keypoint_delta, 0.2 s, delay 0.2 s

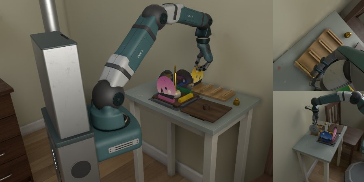R 293 437 1299, -42 80 43, 56 60 -57, 3, tips 15 38 125, 24 55 126, 6 56 126. Base. Camera 565, -2 39 92, 100 6 0

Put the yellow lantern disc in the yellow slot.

R501490499502502498497497504t501508498i500498499m500497499 B500500500
